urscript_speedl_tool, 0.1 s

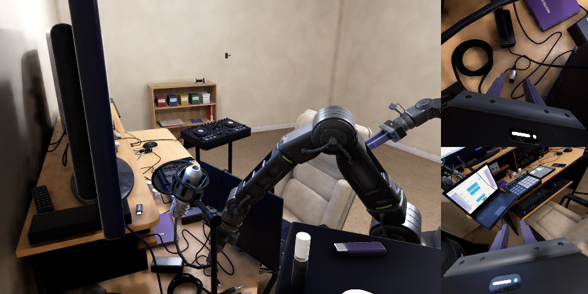R 587 428 1184, -79 61 4, 9 5 99, 31. L -21 690 857, -29 92 27, 44 -12 89, 46. Camera 771, 0 34 94, 100 0 0

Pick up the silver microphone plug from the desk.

speedl(in_tool([0.000, 0.000, 0.000, 0.00, 0.00, 0.00]), a=5) # right
rq_move(184) # right
speedl(in_tool([-0.006, -0.004, 0.055, 0.08, -0.10, 0.06]), a=5) # left
rq_move(143) # left
